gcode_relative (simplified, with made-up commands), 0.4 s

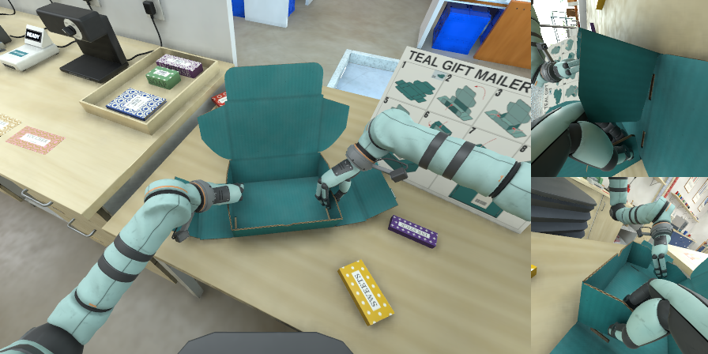R 449 -152 42, -26 -2 -97, -11 99 1, 0, tips 9 34 103, 18 43 105, 8 44 105. L 491 88 35, 68 7 -73, -11 99 0, 0, tips 11 -32 104, 17 -41 104, 3 -43 105. Base. Head 0 45. Camera 144 1 547, 60 0 -80, 0 -100 0

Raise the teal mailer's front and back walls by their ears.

T1 G91 G1 X7.5 Y-0.2 Z-10.3 A-0.1 B0.0 C0.2 S0.0
T1 M100 (middle) 0.1 1.5 1.2
T2 G91 G1 X-7.8 Y-1.9 Z-14.1 A0.0 B0.0 C0.1 S0.0
